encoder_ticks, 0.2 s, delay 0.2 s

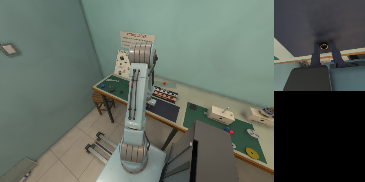R joints 69 30 -9 131 7 24 -4, 155 -366 15, 0 1 -100, -100 1 0, 26. Torso joints 504. Base. Camera -20 112 647, 36 -64 -68, -87 -49 0
2827,2389,1950,3534,2123,2321,2007,26,504,0,0,2048

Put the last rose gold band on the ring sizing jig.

2829,2390,1951,3534,2121,2321,2003,0,504,0,0,2048
